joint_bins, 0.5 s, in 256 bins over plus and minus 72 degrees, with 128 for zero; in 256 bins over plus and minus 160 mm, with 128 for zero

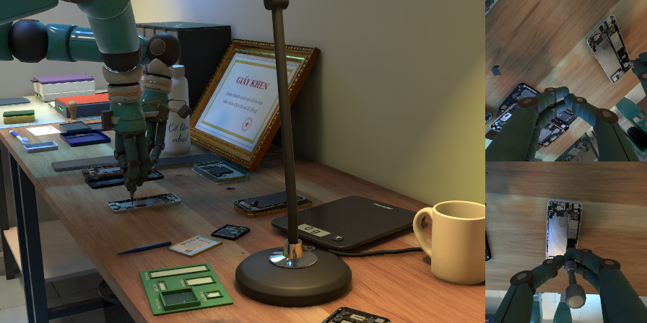R joints 130 49 -111 98 106 -61 152, 514 -83 58, 1 0 -100, 11 -99 0, 3, tips 0 -10 145, 12 9 146, -12 13 145. L joints 108 31 -73 51 -78 94 -95, 580 46 55, -29 -12 -95, -70 -65 29, 0, tips 0 6 145, 12 -4 146, -12 -3 146. Torso joints 382. Base. Camera 172 -1256 391, 43 87 -25, 90 -45 -2

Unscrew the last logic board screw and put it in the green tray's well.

128 128 128 128 128 128 128 0 128 129 126 128 127 126 128 126 127 128 128 128 128 128 128 128 0 128 128 128 128 128 128 128 128 128 128 128 128 128
